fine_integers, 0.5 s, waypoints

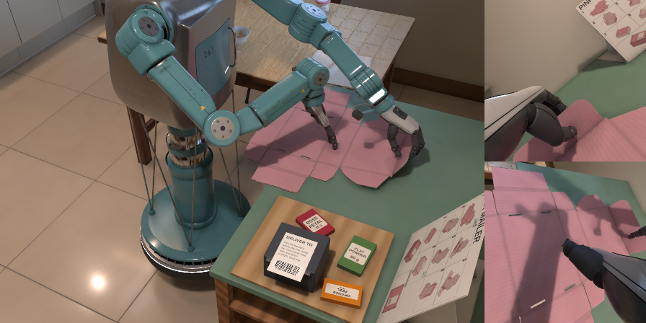R 437 -44 849, -45 -29 -84, 72 44 -54, 43, tips 57 91 68, 26 143 96, 5 156 98. L 722 6 854, 19 -9 -98, -98 0 -19, 15, tips 16 -34 124, 22 -64 125, 5 -64 125. Base. Camera 832 -1138 1780, -36 66 -66, 89 46 -2
43722,-4406,84903,-13530,-24331,7134,4300,5732,9136,6824,2639,14320,9642,450,15551,9834,72242,647,85378,-21493,21703,-3003,1541,1594,-3351,12392,2187,-6425,12528,511,-6359,12505,0,0,0

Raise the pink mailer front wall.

43579,-4538,84485,-13349,-24048,7561,2736,5560,9137,6821,2634,14320,9642,348,14554,11058,72347,876,88421,-21384,21804,-2962,4837,1487,-1568,12394,2127,-7947,12506,419,-7782,12516,-5,-3,0
